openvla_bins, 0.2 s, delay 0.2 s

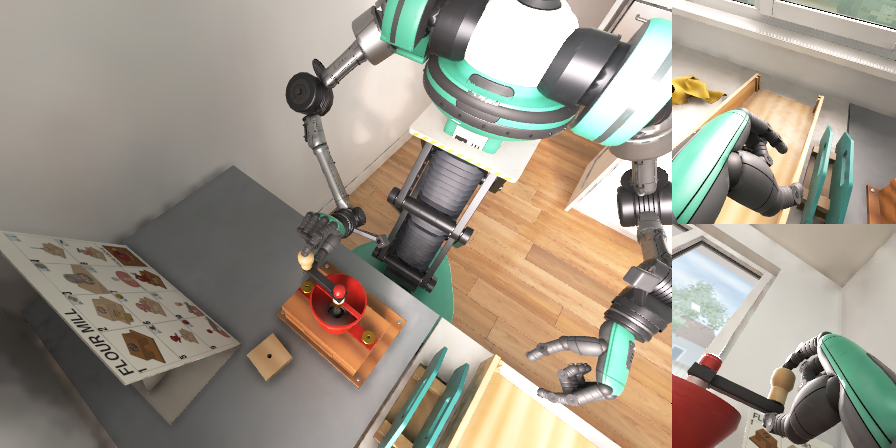R -54 68 629, -52 68 -51, 1 -59 -81, 32, tips 14 15 124, 16 80 125, 7 43 66, -10 41 58, -21 40 53. L 329 241 527, -74 36 56, 2 -82 57, 24, tips 15 -20 124, 15 -74 125, 6 -43 74, -10 -40 66, -22 -39 60. Base. Camera 775, 5 -57 -82

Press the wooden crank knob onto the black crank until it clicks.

128 128 128 128 128 128 47 128 128 128 128 128 128 128 129 127 128 129 127 128 129 127 128 128 128 128 128 128 64 128 128 128 128 128 128 128 128 128 128 128 128 128 128 128 128 128 128
